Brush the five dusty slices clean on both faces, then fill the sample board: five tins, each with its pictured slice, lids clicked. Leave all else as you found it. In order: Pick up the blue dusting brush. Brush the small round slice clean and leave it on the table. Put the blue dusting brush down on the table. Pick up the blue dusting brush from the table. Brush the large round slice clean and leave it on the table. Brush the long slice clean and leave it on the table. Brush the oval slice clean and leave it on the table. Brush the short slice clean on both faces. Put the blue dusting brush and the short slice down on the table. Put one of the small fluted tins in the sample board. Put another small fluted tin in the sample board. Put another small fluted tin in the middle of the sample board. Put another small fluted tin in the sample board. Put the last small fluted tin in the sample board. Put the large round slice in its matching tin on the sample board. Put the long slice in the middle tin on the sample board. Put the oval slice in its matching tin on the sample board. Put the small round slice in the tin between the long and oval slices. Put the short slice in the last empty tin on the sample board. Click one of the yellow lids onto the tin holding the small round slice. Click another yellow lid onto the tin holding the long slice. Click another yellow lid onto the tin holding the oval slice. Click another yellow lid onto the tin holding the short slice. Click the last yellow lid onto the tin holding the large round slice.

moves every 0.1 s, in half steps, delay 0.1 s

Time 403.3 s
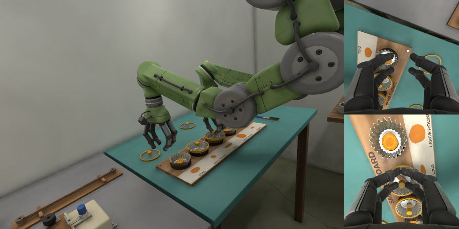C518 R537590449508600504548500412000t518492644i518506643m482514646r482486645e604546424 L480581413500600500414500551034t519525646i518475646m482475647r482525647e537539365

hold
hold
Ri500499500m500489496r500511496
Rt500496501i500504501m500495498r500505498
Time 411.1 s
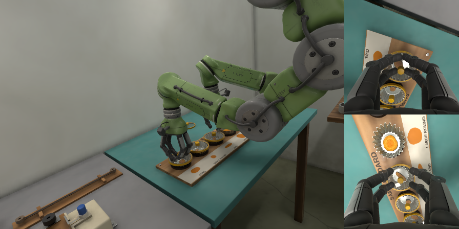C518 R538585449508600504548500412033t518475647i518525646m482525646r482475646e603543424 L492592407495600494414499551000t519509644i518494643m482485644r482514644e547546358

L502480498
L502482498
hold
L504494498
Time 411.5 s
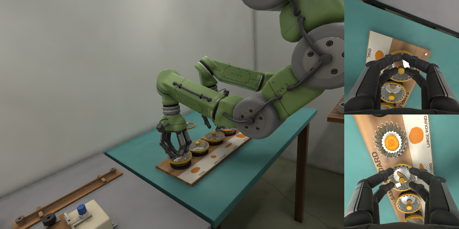C518 R537585449508600504548500412033t518475647i518525646m482525646r482475646e603543424 L492589407495600492414500551000t519509644i518494643m482485645r482514645e547544358

hold
hold
hold
hold
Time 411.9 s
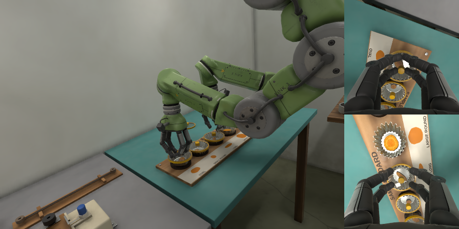C518 R537585449508600504548500412033t518475647i518525646m482525646r482475646e604543424 L492589407495600492414500551000t519509644i518494643m482485645r482514645e547544358

hold
hold
L502506500
L502512500
hold
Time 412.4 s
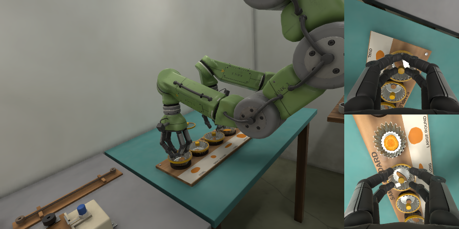C518 R537585449508600504548500412033t518475647i518525646m482525646r482475646e604543424 L492590407495600492414500551000t519509644i518494643m482485645r482514645e547544358

hold
hold
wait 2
Lt500503501i500496501m500506498r500494498
Lt500509502i500489503m500498500r500502500
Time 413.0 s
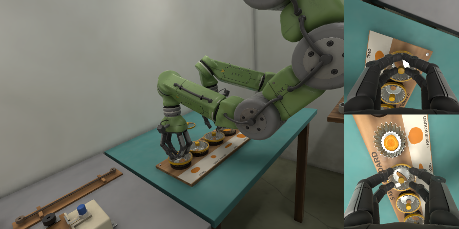C518 R537585449508600504548500412033t518475647i518525646m482525646r482475646e604543424 L492591407495600492414500551000t519509644i518494643m482485645r482514645e547545358

Lt500513503i500485504m500493501r500507501
Li500487503m500493501r500508501
Lm500494501
Lm500497500
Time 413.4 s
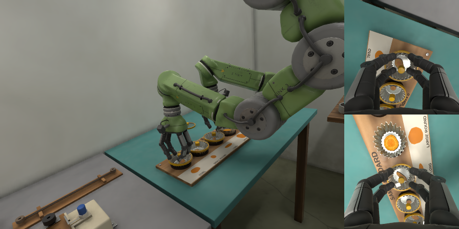C518 R537585449508600504548500412033t518475647i518525646m482525646r482475646e604543424 L492591407495600492414500551025t519521647i518480646m482479646r482520646e547545358

Lm500499500r500501500
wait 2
R524496540 L492474502502500500500
R545496583 L478450508506500498500
R555496603 L452448523510500494500
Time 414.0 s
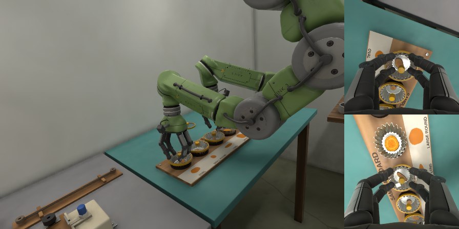C518 R539585452508600504548500412033t518475647i518525646m482525646r482475646e604543425 L491589407495600492414500551028t519522647i518478646m482478646r482522646e547544358

R555494603 L430462533512500492500
R555494605 L446478525510500494500
R553496603 L478490508
R555494599
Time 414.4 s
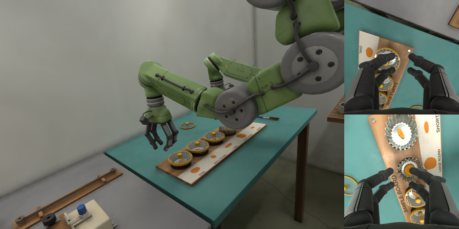C518 R550584474508600503548499412033t518475647i518525646m482525646r482475646e607542430 L480581413500600499414500551028t519522647i518478646m482478646r482522646e537539365

R557492601
R555494601
R553494603 L502500500
R553494603
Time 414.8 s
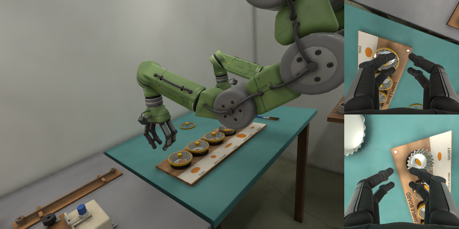C518 R561583495508600503548499412033t518475647i518525646m482525646r482475646e607540438 L480581413500600500414500551028t519522647i518478646m482478646r482522646e537539365

R553494601
R553494601
R553494601
R553494601
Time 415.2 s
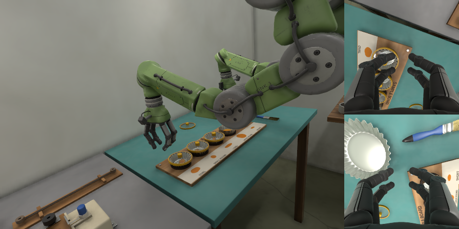C518 R572582517508600503548499412033t518475647i518525646m482525646r482475646e607537450 L480581413500600500414500551028t519522647i518478646m482478646r482522646e537539365

R553492601
R553492603
R549494595
R531494558
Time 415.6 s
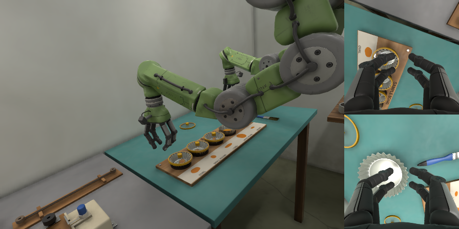C518 R583581538508600503548499412033t518475647i518525646m482525646r482475646e607531466 L480581413500600500414500551028t519522647i518478646m482478646r482522646e537539365

R512496520
Re502486496
hold
hold
